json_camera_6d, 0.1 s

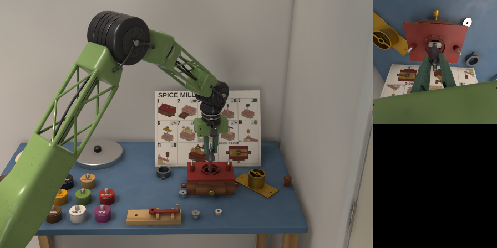R 87 106 1677, 1 89 46, -95 15 -27, 21. Base. Camera 1002, -1 -89 -46
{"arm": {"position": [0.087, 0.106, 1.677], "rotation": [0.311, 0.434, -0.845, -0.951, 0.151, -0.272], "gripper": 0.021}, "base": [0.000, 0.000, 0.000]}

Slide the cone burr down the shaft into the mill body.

{"arm": {"position": [0.087, 0.109, 1.678], "rotation": [0.311, 0.434, -0.846, -0.951, 0.151, -0.272], "gripper": 0.000}, "base": [0.000, 0.000, 0.000]}
